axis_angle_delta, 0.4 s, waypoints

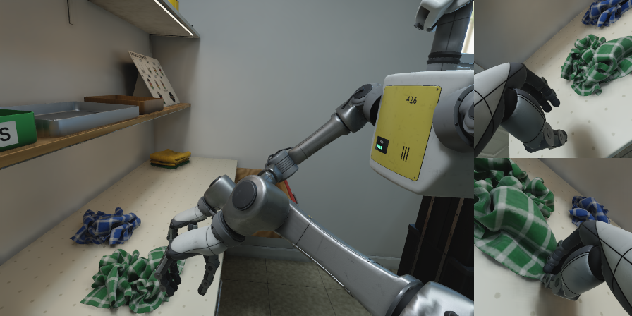R 687 -41 815, 4 0 -100, 100 -6 4, 1, tips 18 45 132, 24 61 134, 6 62 134, -11 59 132. L 621 242 933, 6 -1 -100, -99 15 -6, 38, tips 14 -24 135, 25 -77 136, 6 -78 136, -11 -78 131. Base. Camera 556 676 1313, -3 -96 -26, -100 1 7

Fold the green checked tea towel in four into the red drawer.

right position: -1.0 -3.2 -0.5; rotation: 0.02 0.76 -0.65 1.0; gripper: 0.5; thumb: -0.1 -0.4 0.1; index: 0.0 0.0 0.1; middle: 0.0 0.0 0.1; ring: 0.0 -0.1 0.0
left position: 0.1 0.0 0.0; rotation: 0.14 -0.65 0.75 0.4; gripper: 3.8; thumb: 0.0 0.0 0.0
base: 0.0 0.0 0.0
